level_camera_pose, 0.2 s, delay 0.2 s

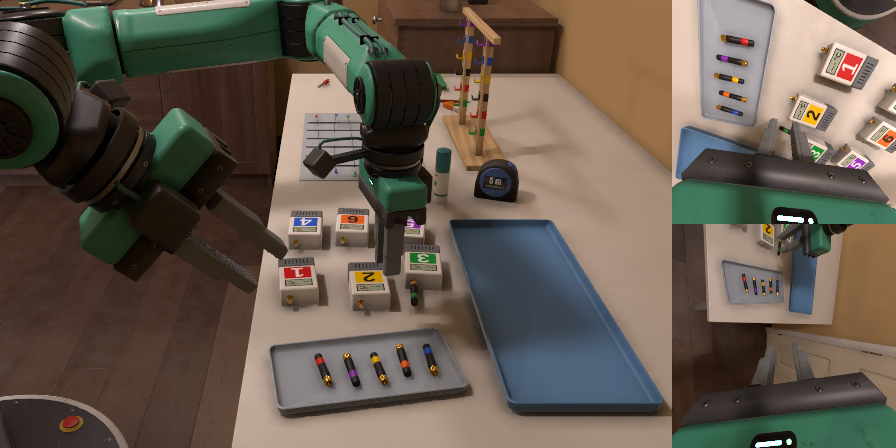R -62 270 458, 66 71 25, 66 -71 24, 26. L 65 421 717, 0 100 1, -25 -1 97, 20. Camera 506, 0 46 89, 100 0 0
R485568364566571525566429524026 L516605429500600501475499597020

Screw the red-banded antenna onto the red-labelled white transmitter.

L507606413499600501554500584020
